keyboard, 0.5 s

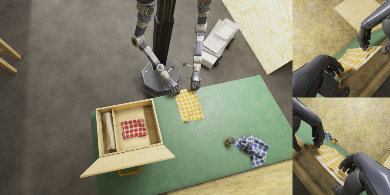R 247 1201 558, 35 81 -47, 47 -59 -65, 42, tips 15 18 125, 21 75 126, 4 75 125, -13 76 122, -28 78 110. L 382 1200 592, -8 81 -58, 11 59 80, 42, tips 15 -18 124, 21 -76 125, 4 -76 125, -12 -76 122, -27 -78 109. Base. Camera 2060, 0 92 39, 100 0 0

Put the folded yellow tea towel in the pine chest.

R> d1 x1 L> d2 f1 x1
